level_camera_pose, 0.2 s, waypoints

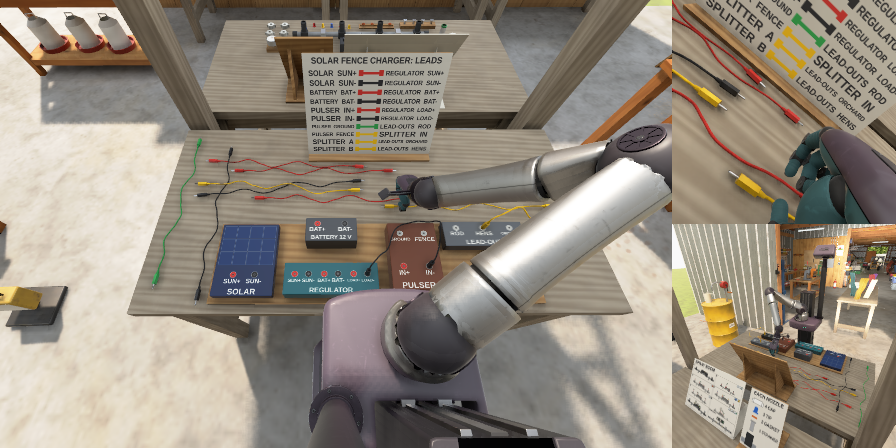R 203 752 485, 0 100 0, -5 0 100, 14, tips 17 27 107, 17 67 108, 6 44 75, -10 40 66, -21 40 59. Base. Head 0 62. Camera 1642, 0 88 47, 100 0 0
R551688371500600500495500600014t500500500i500500500m500500500r500500500l500500500 B500500500 E500500

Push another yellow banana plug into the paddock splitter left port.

R546699371500600499500501600015t500499500r500499500
